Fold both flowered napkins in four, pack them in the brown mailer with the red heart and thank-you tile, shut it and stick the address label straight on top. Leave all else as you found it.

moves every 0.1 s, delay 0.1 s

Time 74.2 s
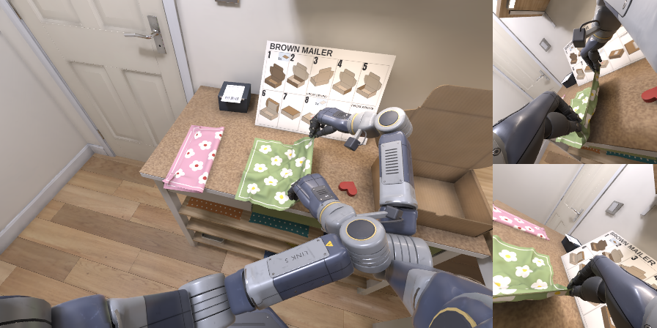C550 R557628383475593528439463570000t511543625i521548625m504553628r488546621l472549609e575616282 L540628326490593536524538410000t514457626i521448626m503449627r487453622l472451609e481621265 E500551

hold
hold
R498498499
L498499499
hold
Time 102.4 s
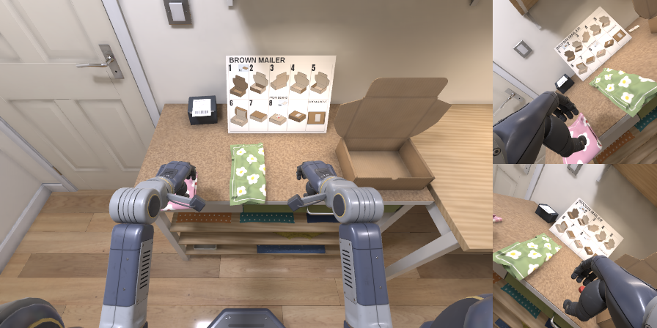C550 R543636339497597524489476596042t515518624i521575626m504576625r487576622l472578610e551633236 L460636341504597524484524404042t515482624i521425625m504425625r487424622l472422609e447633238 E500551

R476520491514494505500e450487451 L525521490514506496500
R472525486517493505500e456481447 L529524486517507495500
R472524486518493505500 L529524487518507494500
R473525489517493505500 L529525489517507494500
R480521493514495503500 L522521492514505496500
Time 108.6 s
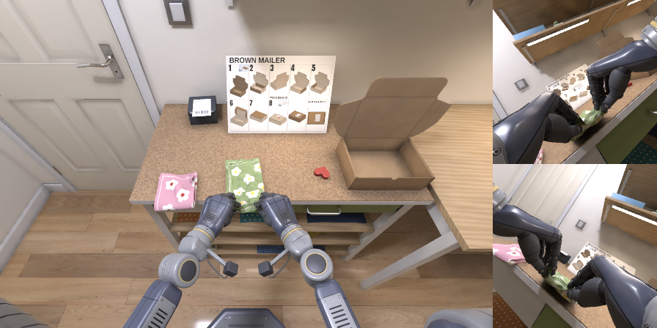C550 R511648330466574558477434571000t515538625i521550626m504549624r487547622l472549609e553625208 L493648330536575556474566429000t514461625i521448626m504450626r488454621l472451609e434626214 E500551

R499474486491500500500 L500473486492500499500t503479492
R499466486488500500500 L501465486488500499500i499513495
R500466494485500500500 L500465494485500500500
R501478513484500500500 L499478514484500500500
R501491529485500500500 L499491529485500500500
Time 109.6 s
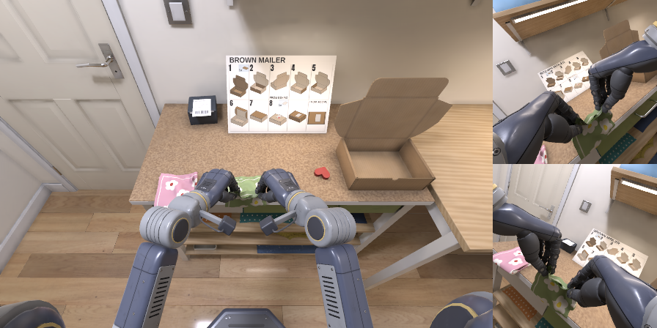C550 R511631331466589531478461589000t515539625i521550626m504549624r487547622l472549609e544630224 L493631332536589529474539412000t514461625i522449626m504450626r488455620l472451609e447631228 E500551

L500501501
R500501502 L500501502
R500501502 L500501502
R500500501 L499501501
hold
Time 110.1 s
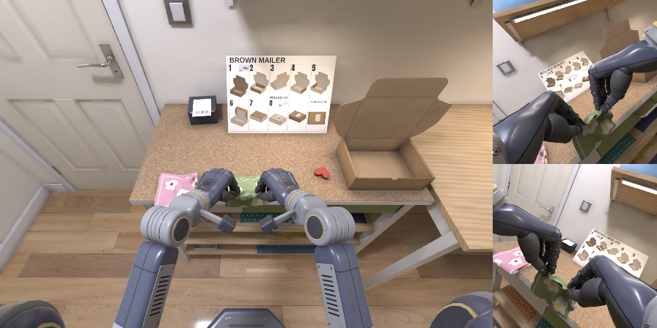C550 R511631332466589531478461589000t515539625i521550626m504549624r487547622l472549609e544631225 L493631333536589529474539412000t514461625i522449626m504450626r488455620l472451609e447631229 E500551

L500500499
hold
hold
hold
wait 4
R500501512494499500500 L500501512495500500500
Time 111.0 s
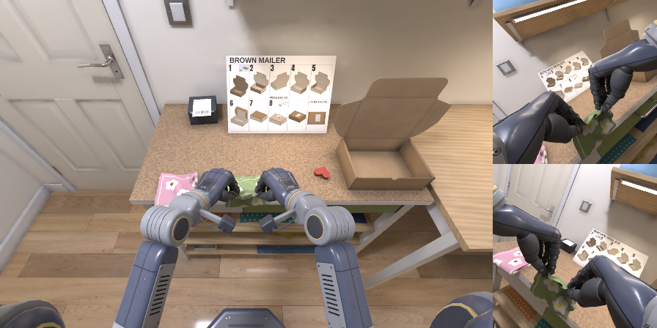C550 R511631332466589531478461589000t515539625i521550626m504549624r487547622l472549609e544631225 L493632333536589529474539412000t514461625i522449626m504450626r488455620l472451609e447631229 E500551

R500503525489499500500 L500503525489500500500
R502505532488500500500 L500504532487500500500
R501507531486500500500e542493563 L500506532486500500500
R499512530482500500500e538485567 L499511531482500501500
R499519531477501500500 L498519530477500501500
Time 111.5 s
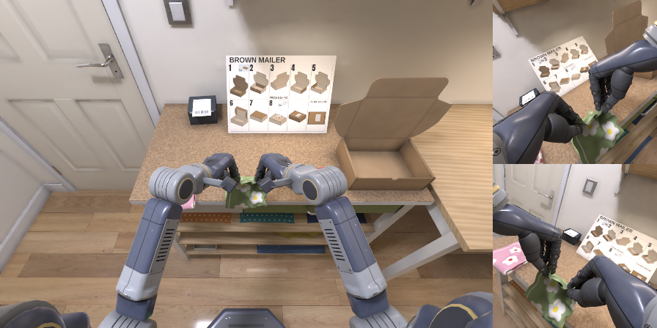C550 R511635345466593510477482596000t515539625i521551626m504549624r487547622l472549609e563631251 L493635346535593508474518405000t514461625i522449626m504450626r488455620l472451609e443632252 E500551

R498529531475501500500 L498530530475500500500
R498537529475500500500 L497538529475500499500
R499536524476500500500 L497537524476500500500
R499531520478500500500 L498532519478500500500
R500526513482500500500 L499527512482500500500
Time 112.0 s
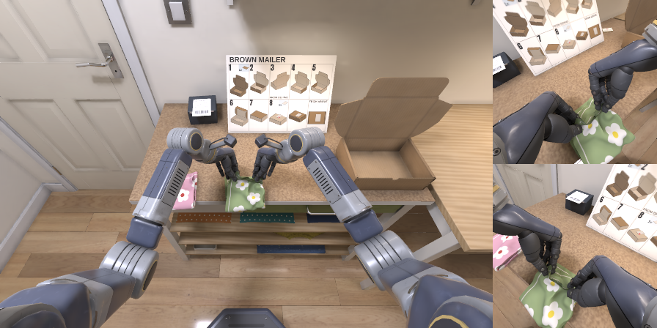C551 R511652359465587466477527593000t515539625i521551626m504549624r487547622l472549609e570618281 L493652360534587464473472408000t514460625i522449626m504449626r488455620l472451609e441622281 E500551

R500521507487501500500i499487495 L499522506487499500500r500499500
R500512503497501499500t501516494i499492496m501500499r500503500l500502500 L499512503497499501500t502485495i499508497m501503498r500497501l500498500
R500504502506500499500t500507497i499498498m501503500r500505500l499505500 L500503502506500501500t501493498i499502499m500500499r500494501l500495500
R500500500511500500500t500495499i499511501m500511501r500510500l500513501 L501499501511500500500t501505499i500489501m500491499r500486501l500490500
R500498501514500500500t500500499i500505500m500505501r500506500l500506500 L501499501514500500500t501500499i500496500m500497499r500493501l500495500
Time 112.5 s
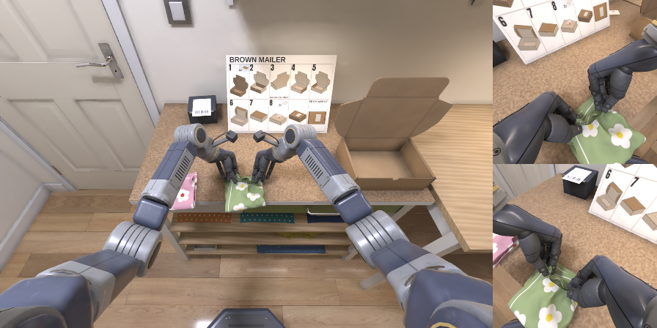C551 R510659363465583458478536590000t514538625i521551626m504551624r487550622l472552609e567613290 L493659363533583456474464411000t514461625i521449626m504448626r488450621l472448609e443617290 E500551

R499499502517500500500t501491500i500510498m500512501r500511500l501510500 L501499502517500500500t501509499i500492497m500489499r500489500l500490500
R499500503520500500500t500497500i500504499m500503500r500505500l501503499 L500500503519500500500t500502500i500495499m500498500r500498500l501497500
R499502505521500500500t500491500i500510500m500509500r500509500l500508500e504514476 L500501505521500500500t500510500i500488499m500491500r500491500l500491500
R499503508522500500500t500497500i500504501m500503500r500504500l500504500 L501502508522500500500t500503500i500493500m500498500r500497500l500496500
R500502511522500500500t500493500i500507500m500507500r500508500l500508500 L500502511522500500500t500508500i500491500m500492500r500492500l500492500
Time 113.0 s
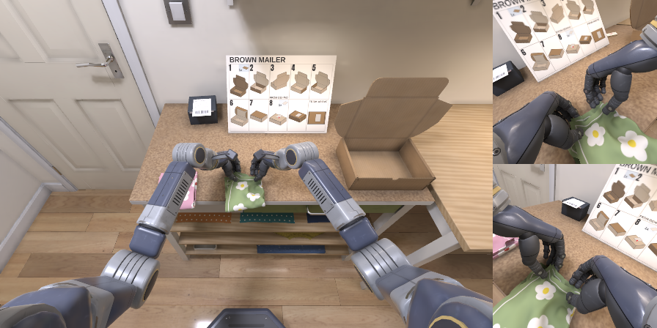C550 R510660367465593489478503597017t515531624i521563625m504563625r487563622l472564609e569621278 L493660367534593488473497404015t515468624i521438625m504438625r488438622l472437609e442625278 E500551

R501499511520500500500t500497500i500503500m500503500r500504500l500504500 L498499511521500500500t500503500i500497500m500497500r500497500l500496500
R504487509516500500500t500495500i500505500m500504500r500505500l500505500 L496488509516499499500t500506500i500495500m500495500r500494500l500494500
R505478506511500500500 L495479506511499499500i500497500
R504483504i500502500m500502500e495503496 L496483503t500503500
R501494501501500500500e487504496
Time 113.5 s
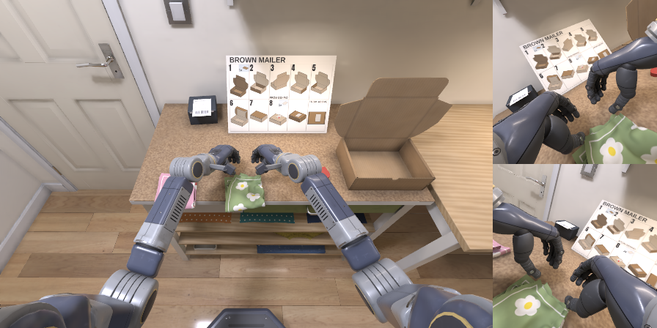C550 R512655373466592517477474594029t515525624i521569625m504569625r487570622l472571609e568625270 L492655374535592516474526407029t515475624i521431625m504431625r488430621l472429609e441628269 E500551

Re484505495 L500499500500500500500
Re485504495
R500500498e485504495
Re485503496
Re486502497
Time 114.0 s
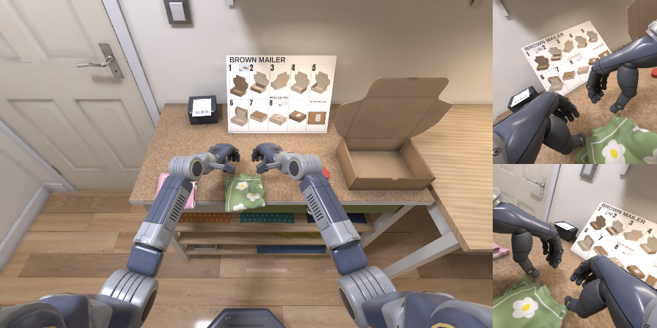C550 R512654374466592517477474594030t515525624i521569625m504569625r487570622l472572609e560628267 L492654374535592516474526407030t515476624i521431625m504431625r488430621l472428609e441628269 E500551

Re486501497
Re486501497
R501497499t500496500i500504500m500504500r500504500l500504500e487501498 L499497499t500504500i500495500m500495500r500496500l500495500
R507483497t500487500i500512500m500512500r500512500l501512500e493501500 L493483497t500513500i500487500m500487500r500488500l501488500
R511471493502501500500t500486500i500513500m500513500r500513500l500514500 L485471493501500501500t500513500i500487500m500486500r500487500
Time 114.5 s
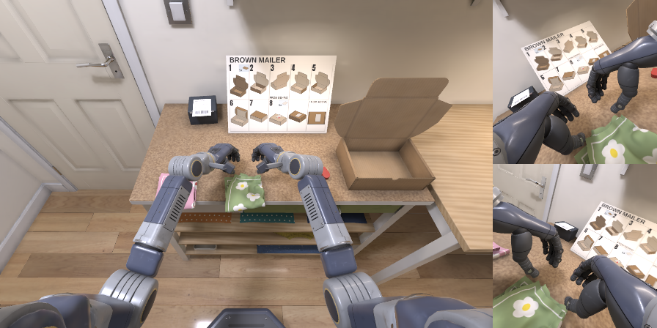C550 R513653373466592517477474594034t515523624i521571625m504571625r487572622l472574609e552629266 L491653374535592516474526407034t515478624i521428625m504429625r488428622l472426610e441628269 E500551

R504479481507504499500 L475479481507497502500
R492495468512508498500m500504500 L467494469513493503500l500496500
R486503461515509497500 L464501463515491503500
R487504462516509496500 L464503464515491503500
R489506469514508497500 L470505471513492503500
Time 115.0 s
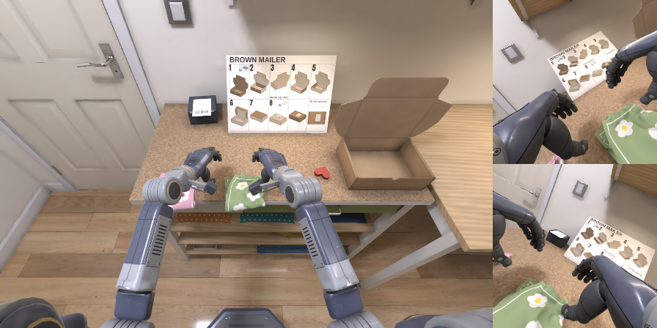C550 R512647362472589535486460591058t515510624i521583625m504583625r487583622l472586609e552633249 L477646363530589534481540410057t515489624i521417625m504416625r488416621l473415610e443633249 E500551

R491507476511506498500 L476507477511494502500
R493507479509505498500 L478507479510495502500
R493508479509505498500 L479507480509495502500
R493508479509505498500 L482508480508495502500
R494508480508505498500 L483508480509495503500
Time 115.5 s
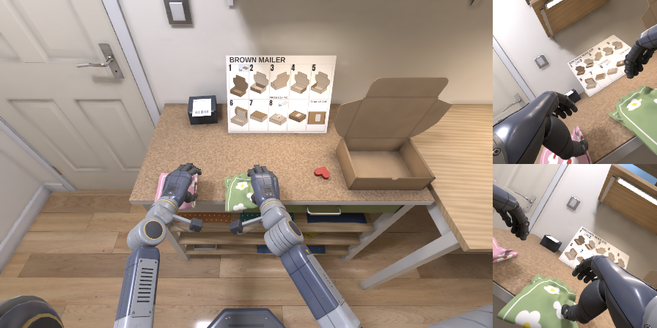C550 R507650349482581556493442581058t515510624i521583625m504583625r487583622l472586609e556632230 L462649351521580555490558419058t515489624i521417625m504416625r488416621l473414610e452630226 E500551

R494508482508505498500 L483508481509495503500
R495508484508505498500 L483509483507496502500e494492480
R495508485508504498500 L484509484506496502500e499493485
R495507486507504499500 L486509485507496502500e512494489
R496508486507504499500 L486508485507496501500
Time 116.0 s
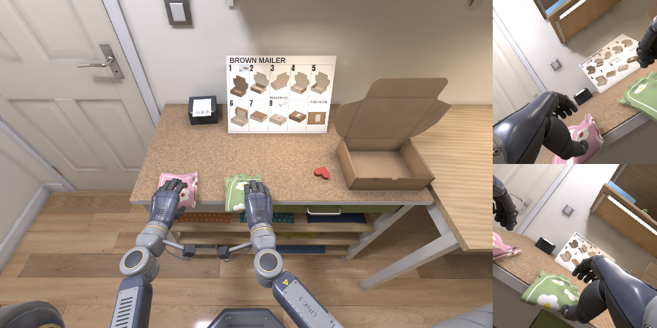C550 R503655340491571570498430571058t515510624i521583625m504583625r487583622l472586609e558631225 L451655342512571569495570429058t515489624i521417625m504416625r488416621l473414610e452626214 E500551

R495514486509505498500 L485513485509495502500
R494524487512507497500 L482525485513493503500e526498508
R494521490512506498500 L482524488512493503500e518501512
R497509495 L489511494
R499502499501501500500
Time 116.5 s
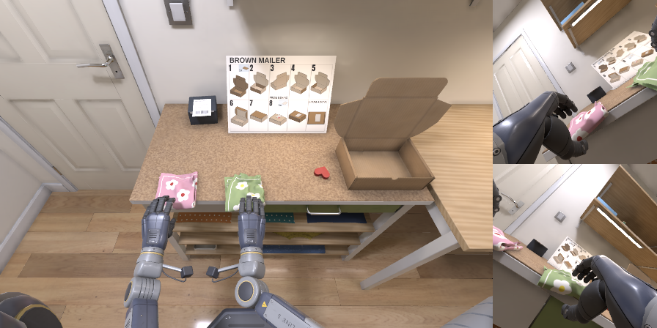C550 R501664334501557582501418557058t515510624i521583625m504583625r487583622l472586609e559632230 L442664335502558582499582443058t515489624i521417625m504416625r488416621l473414610e464625215 E500551

hold
hold
hold
R501499499
R501498498 L501499498
L501498498
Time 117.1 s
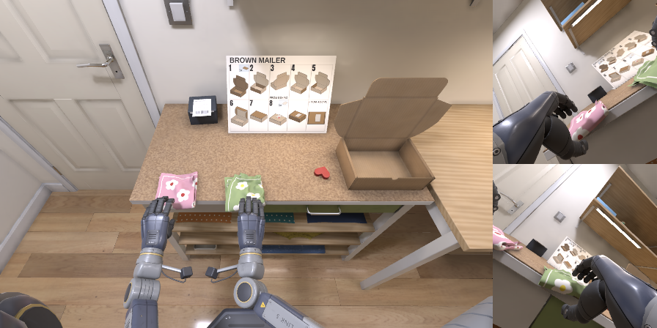C550 R501664334502557582501418557058t515510624i521583625m504583625r487583622l472586609e559632231 L442664335502558582499582442058t515489624i521417625m504416625r488416621l473414610e465625215 E500551

hold
hold
R501489501489501500500t500502500i500498500m500498500r500498500l501499500 L500501514
R501478503479501499500t500506500m500499500l501498500 L500503529
R500476505476500500500t500502500i500499500 L500503533
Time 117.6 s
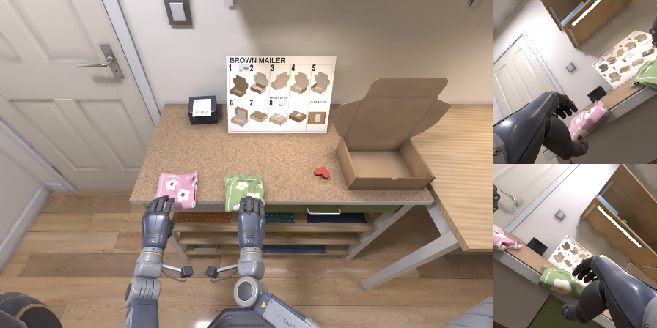C550 R501663334502559580501420559058t515510624i521583625m504583625r487583622l472586609e559632230 L442664336502558582499582442058t515489624i521417625m504416625r488416621l473414610e464625216 E500551

R498479507476500500500m500499500l500499500 L500502529t500498500i500502500m500502500r500502500l500501500
R497482512474499500500 L500502517t501495500m500501500r500506500l500506500
R497487516473499500500 L500503504t500497500m500501500r500502500l500501500
R496491519472499500500 Lt500498500r500505500l500505499
R495495521472499500500 L500500497501500500500t500493500i500504500m500502500
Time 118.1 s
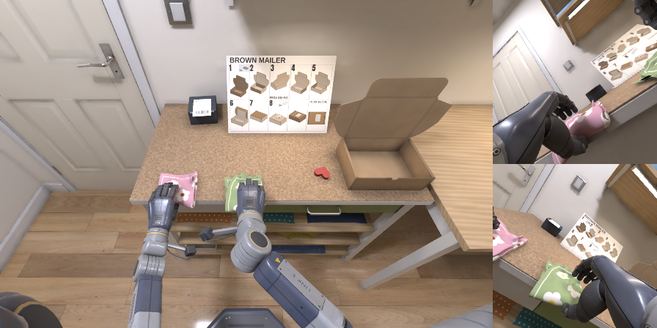C550 R500652339501591540503460591054t515513624i521581625m504581625r487582622l473584609e555633240 L442666350502558582499582442053t515486624i521419625m504417625r488420622l473418610e459629225 E500551

R495497524472499500500 Lt500496500i500505500m500505500r500504500l500503499
R495499527472499500500 L501500497t500496500i500505500r500505500l500504500
R495502527474500500500 L501500497t500497500i500505500m500505500
R496504525475500500500 Lt500497500i500505500m500505500r500505500l500505500
R497507522477500500500 L500500497t500496500i500504500m500505500l500504500
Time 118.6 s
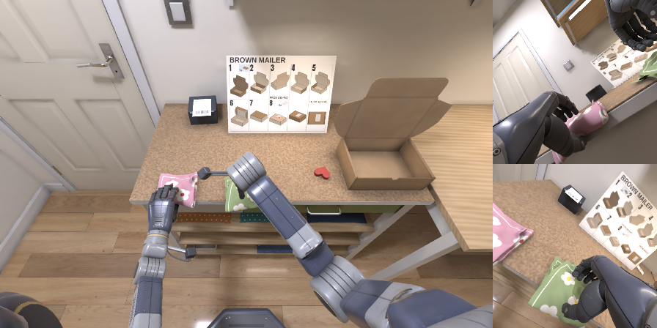C550 R498652351500599489502511599054t515513624i521581625m504581625r487582622l473584609e546625274 L442666348502557582499582443043t515481624i521425625m504422625r488426622l473424609e460629224 E500551

R498510520480500501500 L500500497t500496500i500504500m500505500r500505500l500505500
R498514512487500501500 L500500497t500496500i500504500m500505500
R499517505 L500500497t500496500i500504500m500505500r500505500l500505500
R500516500 L501500497t500496500i500504500m500505500
R500510499 Lt500496500i500504500m500505500r500505500l500505500
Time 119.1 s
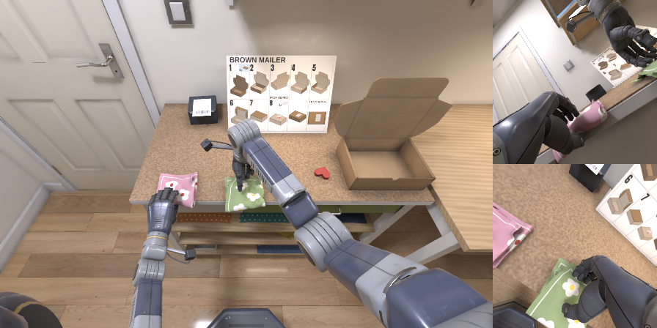C550 R497657358499591459501541591054t515513624i521581625m504581625r487582622l473584609e540614290 L442666347502557582499582443032t515477624i521431625m504429625r488432622l473429609e460629224 E500551

R497505499 L500500498t500496500i500504500m500505500
R492502500 L500500497t500496500i500504500m500505500r500505500l500505500
R488500500 L500500497t500496500i500504500m500505500
R486499499500500500500 L500500497t500496500i500504500m500505500r500505500l500505500
R490495499 Lt500496500i500505500m500505500
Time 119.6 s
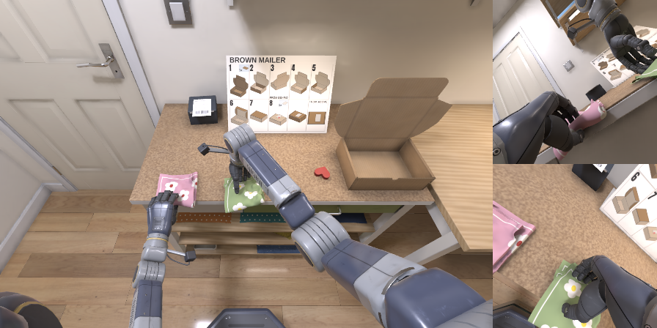C550 R493661359499592460502540592054t515513624i521581625m504581625r487582622l473584609e538613290 L442667346502557582499582443018t515470624i521437625m504438625r488439622l472437609e461629223 E500551

R496490499 L501500497t500495500i500505500m500505500r500505500l500505500
R502481499 L501500497t499495500i500505500m500505500r500505500l500505500
R505473498501500500500e505497505 L501500497t499495500i500505500m500505500r500505500l500505500
R507476492509500500500 Lt500495500i500505500m500505500r500505500l500505500
R507484482518500500500 Lt500494500i500506500m500506500r500505500l500505500
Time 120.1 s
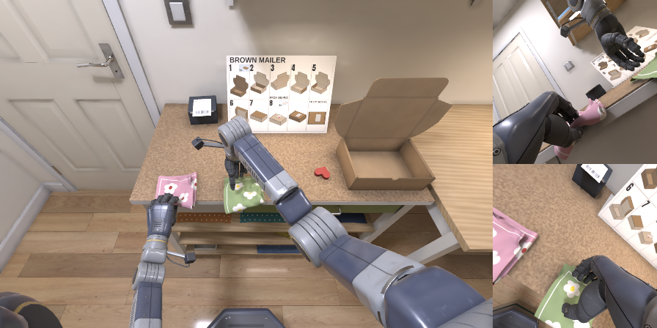C550 R491656359499592460502540592054t515513624i521581625m504581625r487582622l473584609e537611292 L442667345502557582499582443006t515465625i521443625m504445625r488445622l472443609e461629223 E500551

R508491473524500500500 Lt500493499i500506499m500507499r500505500l500505500
R508496469526500500500t500499500m500501500r500501500 Lt500491499i500508498m500502498r500504500l501504500
R509500468527500500500t500498500i500502500m500502500r500502500l500502500 Lt501491497i500506498m501505497
R509503468527500500500 Lt501484495i499509497m501507497r500503499
R509507470527500500500 Lt502478492i498512495m501508497
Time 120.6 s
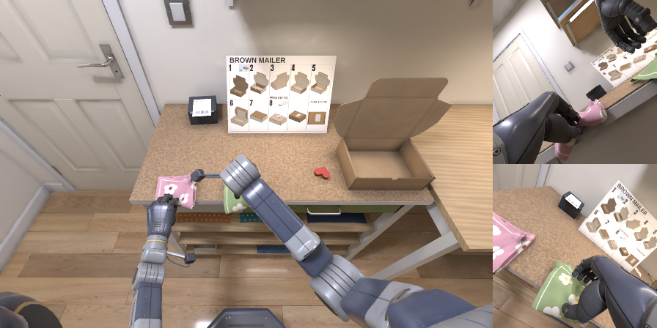C550 R496649347500600503502497600055t515512624i521582625m504582625r487582622l473585609e548628269 L442667345502557582499582443002t515463626i522447627m504446626r487450623l473451609e461629223 E500551

R508510473528500500500m500501500 Lt502477492i498513495
R507513478527501500500 Lm500508496r501505498
R505516482526500500500
R503519485526499499500
R501521488525499499500
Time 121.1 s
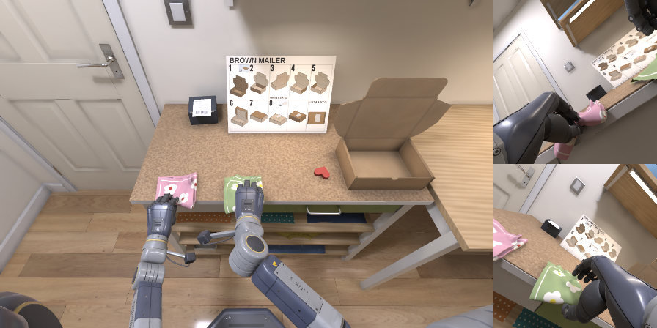C550 R499653337501588547504453588058t515511624i521583625m504583625r487583622l473586609e556632234 L442666346502556583498583444000t515462626i521447626m504447627r487450623l473451609e461629224 E500551

R500521493523499500500
R500520500521499500500
R499514503516499500500
R498506502
R499500500502500501500
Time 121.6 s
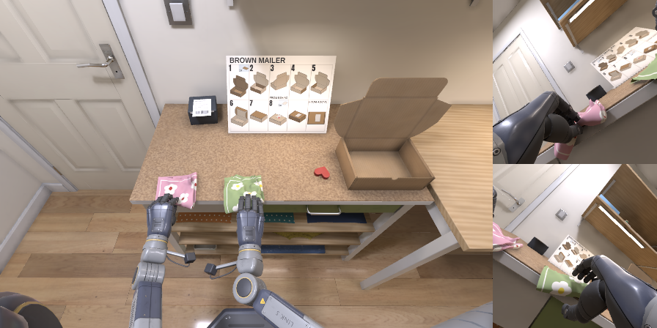C550 R500663335502560580501420560058t515511624i521583625m504583625r487583622l473586609e558632232 L442666346502556583498583444000t515462626i521447626m503447627r487451623l473451609e461629224 E500551

R500499499
hold
R501500505
R501501516
R501502525
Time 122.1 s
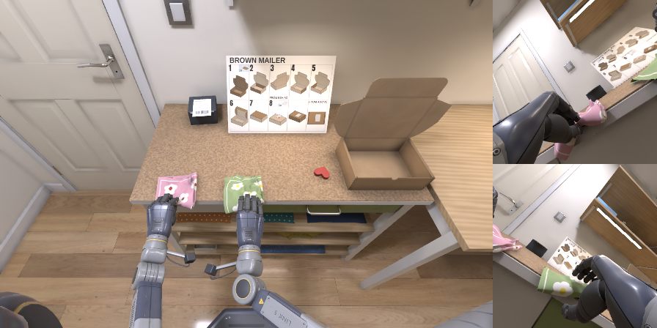C550 R500664337501557582501418557058t515511624i521583625m504583625r487583622l473586609e557632233 L442666346502556583498583444000t515462626i521447626m503447627r487451623l473451609e461629224 E500551

R500503529
R500503524t501503500i500499500m500499500r500498500l500497500
R500503511t501508500i500496500m500498500
R500502500t500504500i500495500m500495500r500495500l500496500
R500501497t500504500i500498500m500498500r500495500l500495500
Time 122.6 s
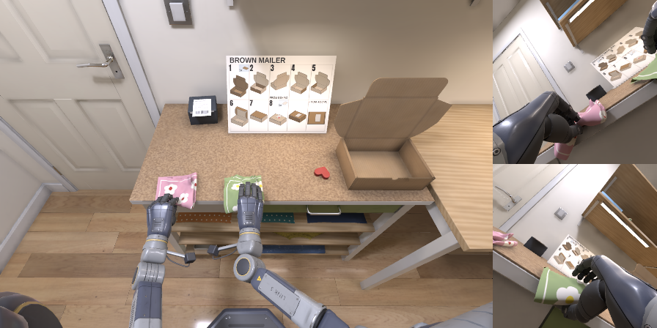C550 R500665348502557582502418557054t515513624i521582625m504583625r487582622l473584609e555633242 L442666346502556582498583444000t515462626i521447626m503447626r487451623l473451609e461629223 E500551

R500500497t500507500i500496500m500497500r500494500l500494500
Rt500508499i500496500m500498500r500495500
R500500498t500508499i500495500m500497500l500497500
R500500497i500496499m500496499r500496500l500496500
R500500497t500504500i500497500r500496500l500496500
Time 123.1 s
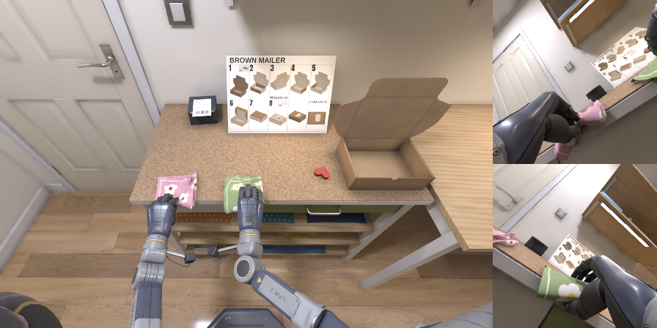C550 R500666348502557582502418557042t515521624i521576625m504578625r487575622l473577609e555633241 L442666346502556583498583444000t515462626i521447626m503447626r487451623l473451609e461629223 E500551

R500500498t500503500i500497500m500497500r500496500l500496500
R500501498t500504499i500497500m500497500
R500501497m500497500r500497500l500497500
Rt500504500i500497500m500497500l500497500
R500500498t500504500i500497500m500497500r500498500
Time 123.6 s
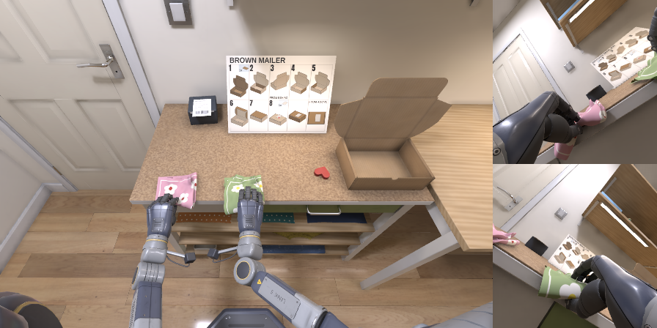C550 R500666347502557582501418557029t515527623i521571625m504573625r487570622l472572609e555633241 L442666346502556583498583444000t515462626i521447626m503447626r487451623l473451609e461629223 E500551

R500500497t500505500i500496500m500497500r500498500l500498500
R500501497t500506499i500495499m500496500r500497500l500497500
R500500498t501507499i500495499m500496500r500497500l500497500
R500500498t501507498i500495499m500496499r500496500l500497500
R500500498t501507498i500495499m500496499l500497500
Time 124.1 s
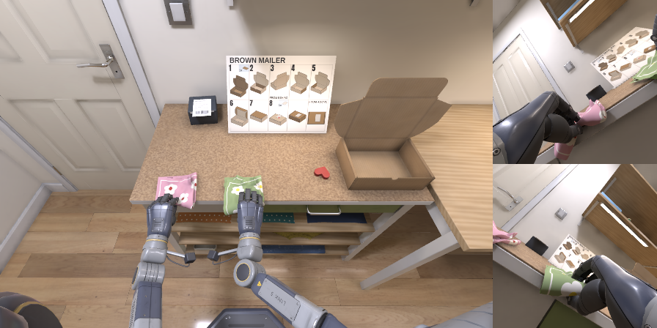C550 R500667346501557582501418557017t516535623i521565624m504568625r487566622l472567609e555633240 L442666346502556583498583444000t515462626i521447626m503447626r487451623l473451609e461629223 E500551

R500500497t500506498i500495499m500496499r500497500l500497500
Rt500506498i500496499
R500500498t500505499i500497500m500497500r500498500l500498500
R500500498i500497500r500498500l500498500
Rt500503499m500498500r500498500l500498500
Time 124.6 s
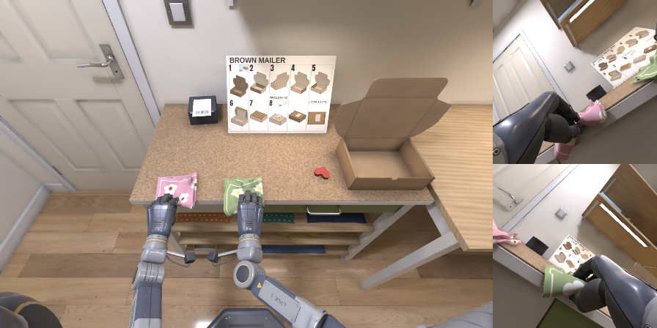C550 R500667345502557582502418557003t516543620i521559623m504563624r487562622l472564609e555633240 L442666346502556583498583444000t515462626i521447626m503447626r487451623l473451609e461629223 E500551

R500500499t500504499i500496499m500497500r500497500l500497500
hold
Rt500505499i500495499r500498500
Rm500498499r500498500l500498500
Rt500506498i500494498m500497499
Rr500498500l500498500
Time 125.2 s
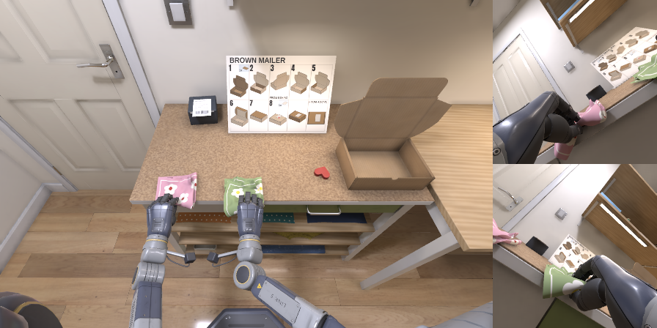C550 R500667344502557582502418557000t516544621i521559624m504560624r487558622l472560609e555633240 L442666346502556583498583444000t515462626i521447626m503447626r487451623l473451609e461629223 E500551

Ri499493498
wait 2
Rt501507498m500497500r500499499
hold
R500496499t501508497r500499500l500499500 L500499499
R500490499i500492498m500496499r500498500l500498500 L500492499
R501481502498499499500t501508497 L500483501497501500500
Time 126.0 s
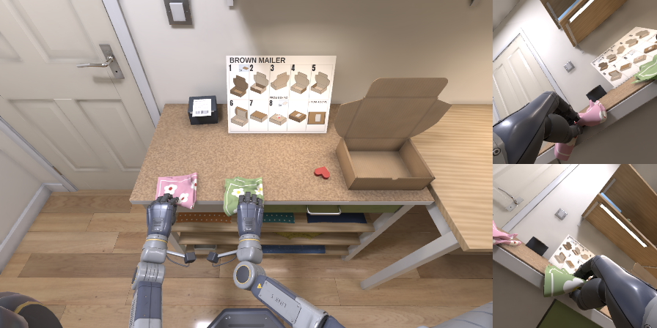C550 R500666344501557582501418557000t516544622i520559625m504558625r487555622l472557609e555633239 L442666346502557582498582443000t515462626i521447626m503447626r487452622l473451609e461629223 E500551

R501471507494497498500 L500472506493504501500
R501467509491495498500t500509497i500491497 L500466510490506502500
R501470510492495498500m500497499r500499500l501499500 L499468511491506502500
R500475510494496498500t500510496 L499473511493504502500e477504504
R501477510494496499500m500496498 L500476511493504502500
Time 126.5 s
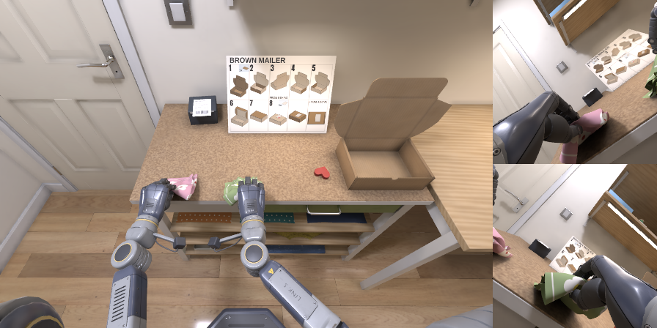C550 R500653348498566575496425566000t516543622i521558625m504557625r487554621l472556609e556633235 L442653349506567574491574434000t515462625i521447627m503448626r488454621l473451609e454629221 E500551

R501476511494496499500 L502475512493505501500
R503473513493496498500 L502473513491505501500
R505472514492495498500 L504472514490505502500
R511471513491494498500 L508470513489506503500
R517469510490494497500 L513468510488507503500
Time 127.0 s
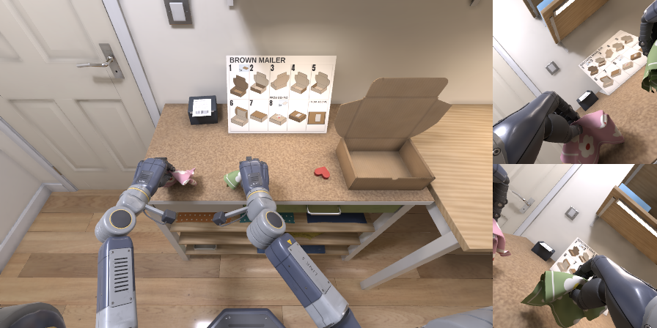C550 R502638356494577564488436576000t516543622i521558625m504557625r487553621l473555609e554633240 L444637357510579561481561423000t515462625i521447627m503448626r488455621l473451609e449632232 E500551

R524470507489493497500 L519466507488507503500
R529472503488493498500 L525466504487507503500
R533473501489493498500 L529466501487507503500
R534474500489492497500 L529467500487507503500
R533474500488492497500 L530468500486508503500
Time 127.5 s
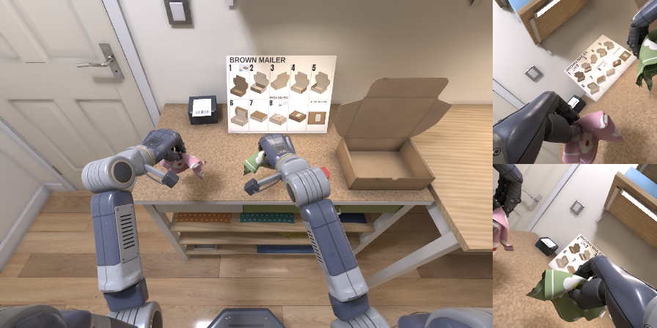C550 R518622358491588546475453585000t517543622i521558625m504557624r487553621l473555609e554632251 L456619359511591539467540415000t515462625i521447627m503448626r488455621l473451609e446632256 E500551

R533474500488493497500 L530468500486508502500i499514495
R534475500488493497500 L522476499490506502500
R534475499488493498500e519482542 L509490498
R525481498492495498500 L502498498m501508497
R511491498496498499500
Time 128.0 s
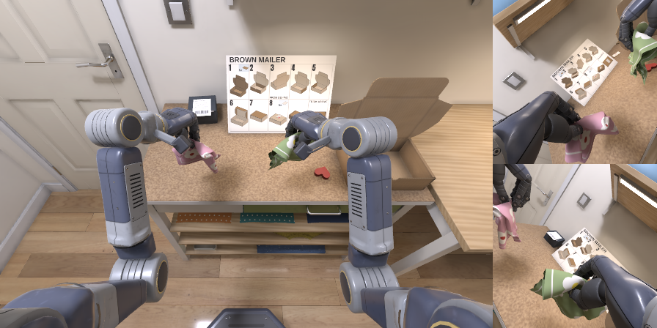C551 R536609357490596525462473589000t517543622i521558625m504557624r487553621l473555609e561626271 L466608358510597522457524413000t515462626i522447626m503447626r488455621l473451609e447625278 E500551

hold
R498499499500500500500 Lt502477491
hold
hold
R500500499
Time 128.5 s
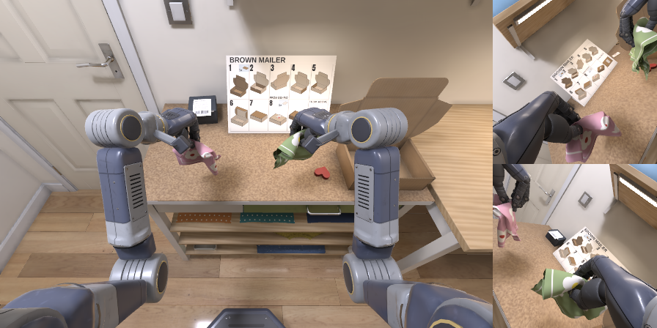C550 R537608356490597522461476589000t517543622i521558625m504557624r487553621l473555609e563624275 L467608358510597522457524413000t515462626i522448626m503448627r488455621l473451609e447625278 E500551

hold
R499500499
hold
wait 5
B500498500
B502491500
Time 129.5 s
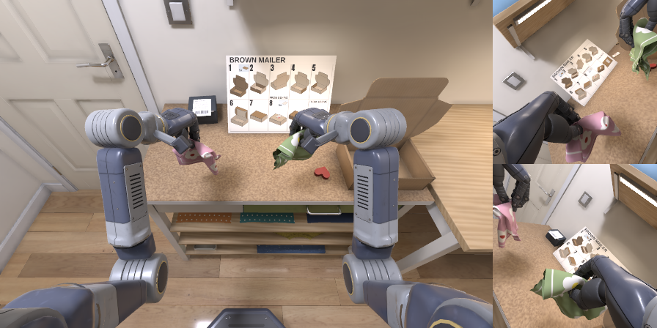C550 R537608356490597522461475589000t517543622i521558625m504557624r487553621l473555609e563624275 L467608358510597522457524413000t515462626i522448626m503448627r488455621l473451609e447625278 E500551

B504481500
B505472499
B507464499
B509457499
B510450500
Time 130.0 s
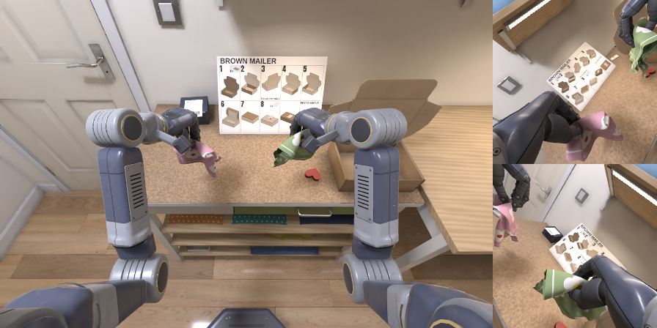C550 R537608357490597523461476589000t517543622i521558625m504557624r487553621l473555609e564624275 L467608358511597522457525413000t515462626i522448626m503448627r488455621l473451609e448625278 E500551

B510445499
R501499499 B511440499
B512437499
B513434499
B513433499
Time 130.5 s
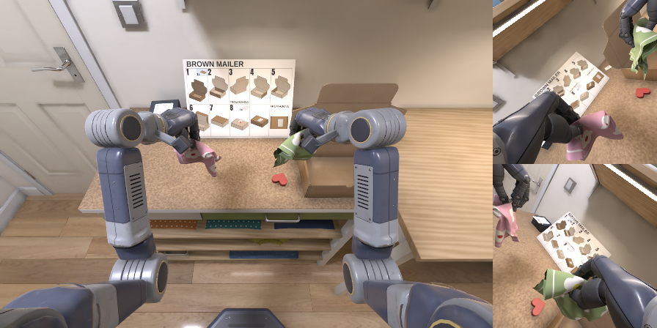C550 R537608357490597523461475589000t517543622i521558625m504557624r487553621l473555609e563624275 L467608358511597522457525413000t515462626i522448626m503448627r488455621l473451609e447625278 E500551

B513434499
B512436499
B512438499
B511442499
B510447499
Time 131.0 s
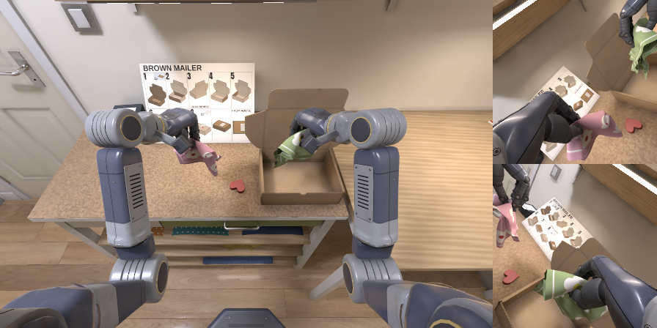C550 R537608356490597523461475589000t517543622i521558625m504557624r487553621l473555609e562624275 L466608358510597522457524413000t515462626i522448626m503448627r488455621l473451609e446625278 E500551

B509454499
B508461500
B506469500
B504477500
B503485499
